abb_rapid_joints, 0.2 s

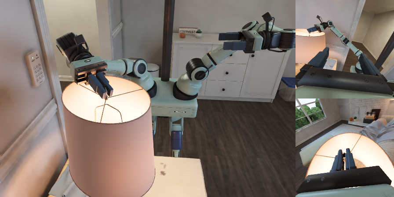R joints 39 57 110 60 115 -63 -24, 589 -179 1219, 65 65 -39, 71 -71 0, 11. L joints -77 -29 -70 90 38 91 98, 271 208 1287, -4 -100 -7, -100 4 6, 94. Torso joints 317. Camera 1123 -27 1511, -86 -5 -50, -7 100 1
T_ROB_R: MoveAbsJ [39.1,57.5,110.1,60.1,115.1,-62.7,-24.5], vmax, fine, tool0;
T_ROB_R: g_MoveTo 11.3;
T_ROB_L: MoveAbsJ [-77.4,-29.1,-69.9,90.4,38.0,90.9,97.9], vmax, fine, tool0;
T_ROB_L: g_MoveTo 94.0;
Set_torso [317.2];

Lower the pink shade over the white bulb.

T_ROB_R: MoveAbsJ [40.0,58.0,110.2,61.6,115.0,-62.0,-24.1], vmax, fine, tool0;
T_ROB_R: g_MoveTo 9.5;
